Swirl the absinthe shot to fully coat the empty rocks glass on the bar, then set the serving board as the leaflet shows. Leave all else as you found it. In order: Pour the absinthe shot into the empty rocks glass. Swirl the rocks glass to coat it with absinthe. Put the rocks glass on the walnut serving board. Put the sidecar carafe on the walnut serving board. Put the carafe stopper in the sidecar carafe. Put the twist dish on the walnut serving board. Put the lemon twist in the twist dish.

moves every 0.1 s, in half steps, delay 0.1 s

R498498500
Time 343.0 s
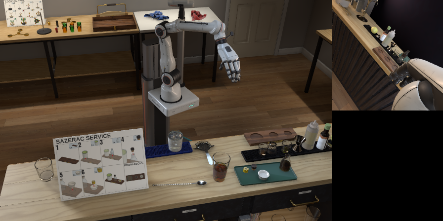C535 R605767731501600500552500414136t521485675i530648677m506649678r482650673l460647646e501729813

R498494500
R498482500e500482500
R498466498e500464500
R498452498e500456500
R498448500e502458498
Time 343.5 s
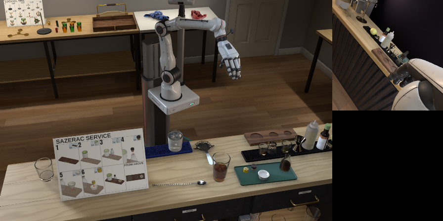C535 R605761731501600500552500414136t521485675i530648677m506649678r482650673l460647646e501725813

R498450500e502458500
R498458500e500458500
R498460500e500458500
R498462500e498458500
R498474500e498464502
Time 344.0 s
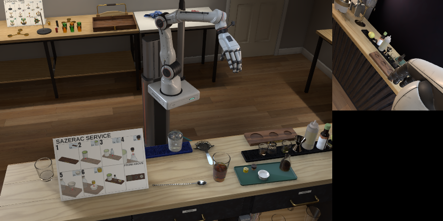C535 R605749731501600500552500414136t521485675i530648677m506649678r482650673l460647646e501713813

hold
hold
hold
hold
R498498498
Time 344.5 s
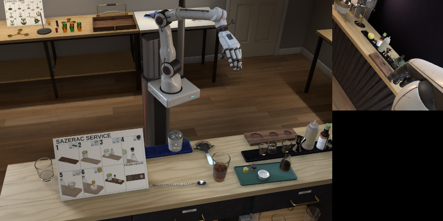C535 R605747731501600500552500414136t521485675i530648677m506649678r482650673l460647646e501709813

B501499499
B506497497
B515493492
B524488487
B532483483
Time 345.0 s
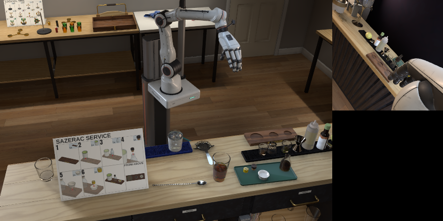C535 R603747725501600500550499413136t521484675i530648677m506649678r482650673l460647646e501709810

B539479479
B545476476
B550473473
B555470470
B557469468
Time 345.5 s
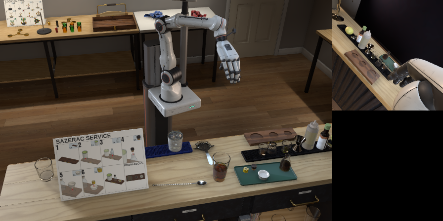C535 R595747689501600500542500409136t521484675i530648677m506649678r482650673l460647646e501709785

B559468467
B560467467
B560468468
B556470470
B553471470
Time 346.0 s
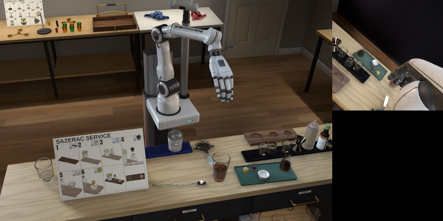C535 R579747642501600500531500405136t521484675i530648677m506649678r482650673l460647646e498709749

B549474473
B543478477
B535481481
B528484484
B520490489
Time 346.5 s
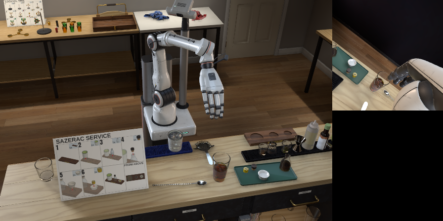C535 R564747609501600501522500402136t521484675i530648677m506649678r482650673l460647646e492709722

B512494493
hold
hold
hold
hold
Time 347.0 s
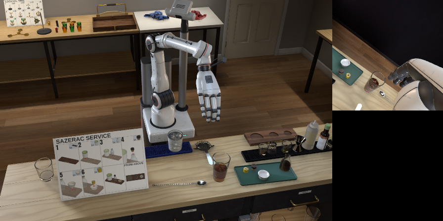C535 R560747604501600500520500402136t521484675i530648677m506649678r482650673l460647646e490709716

hold
hold
hold
hold
Ri501500500m501500500r500478502l501493503
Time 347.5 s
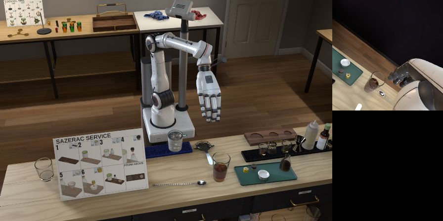C535 R560747604501600500520500402136t521484675i530648677m506649678r482650673l460647646e490709716

Ri503500500m502500500r500439488l503462509
Rm503500500r503412448l509419487
Ri503501500r504433425l509417448
Rr503470441l506450435
Rr501496475l502488456
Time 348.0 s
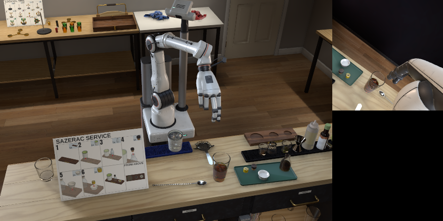C535 R560747604501600500520500402136t521484675i533649677m509649678r485557612l469556617e490709716

Rl501502482
R500500500t500501501i500498501m500498500r500501494l501502493
R516506500t500507502i500493501m500493500
R539516502t500512501i500488501m500488500r500501495
R567526503t500515501i500489500m500488500
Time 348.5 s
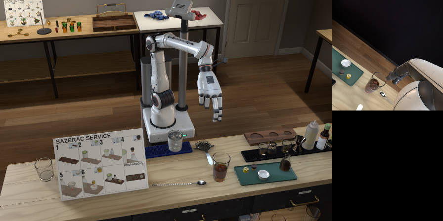C535 R563748604501600500520500402134t521488676i534643678m509645678r486557595l470556585e490709715

R587534501t500511500i500490500m500488500
R598540502498498501500t500510500i500490500m500488500
R604542503498498501500t500511500i500489500m500488500
R604542503t500512500i500490500m500488500
R604540503t500510500i500490500m500488500
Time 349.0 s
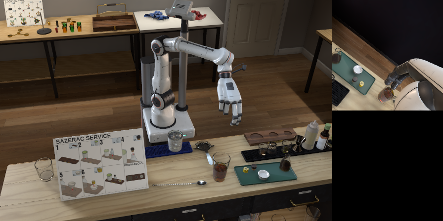C535 R589758604499600500521500402096t522508677i534625678m509625678r486557594l470556585e498707704

R604540503499498498500t500510500i500490500m500490500
R604542503t500502500i500496500m500495500
R603542502t500502500i500496500m500497500
R603540502499500498500t500499500i500499500m500499500
R603540502t500508499i500495499m500495499r500500498l500500498
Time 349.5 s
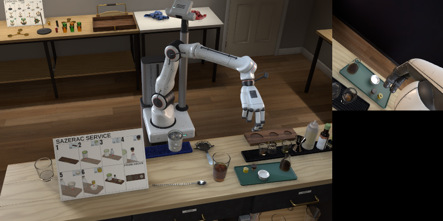C535 R618770605498600500521500402076t522517677i534615678m509614678r486557594l470556585e517710691

R604542503499498498500t500502500i500499500m501500500r500500499l500499500
R604542503t500507499i500496499m500497499r500500499l500500499
R603540502499500498500t500499500i500501500m500502500r500500501l500500501
R601538503499500498500i500501500
R597538503499498498500m500502501
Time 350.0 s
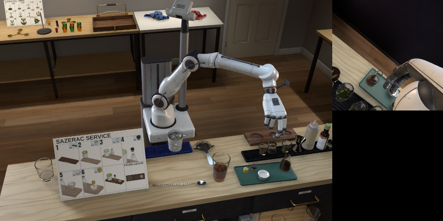C535 R647782606496600500521501402068t522522676i534611678m509612677r486557594l470556584e541721682

R581530502
R557522501
R531510499
hold
R498494501
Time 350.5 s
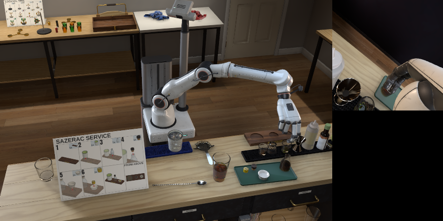C535 R664789606496600499522500402071t522521676i534613678m509613678r486557594l469556585e559735677

hold
hold
hold
hold
R495496503
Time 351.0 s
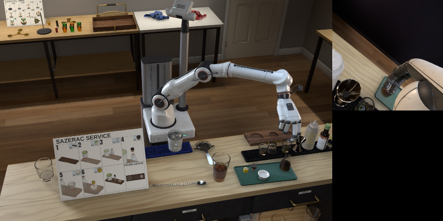C535 R664788606497600499522500402071t522520676i534613678m509613678r486557594l469556585e559735678

hold
hold
R496496502
hold
R499504503499498503500t500502500i500499500m500499500
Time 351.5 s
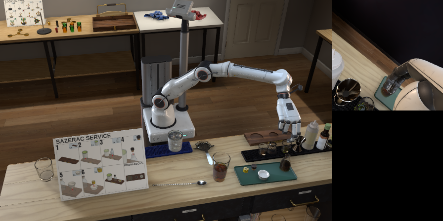C535 R664788606497600499522500402071t522520676i534613678m509613678r486557594l469556585e558735678

R508520507497492506500t500506500i500497500m500497499r500500498l501500499
R519540510497486511500t500502500i500499500m500499500r500500499l501500500
R525558514496484514500t500499500i500499500m500499500
R522564511497486511500r500500501
R511560508497490506500
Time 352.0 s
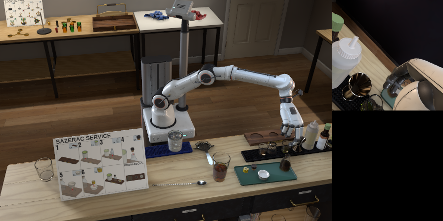C535 R668798608488599496532500405067t522523676i534611678m509611678r486557593l470556584e563739678

R499552503499494503500
R494540501
R496526500
hold
hold
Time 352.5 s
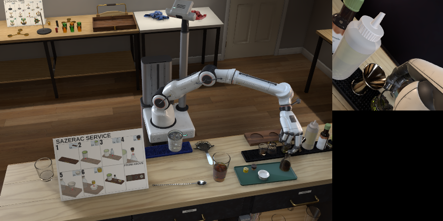C535 R669810608486599495536500407068t522521676i534611678m509611678r486557594l470556585e564741678

hold
R496498502
Rt500505500i500495500m500496500
Rm500495500
Ri500495500m500495500
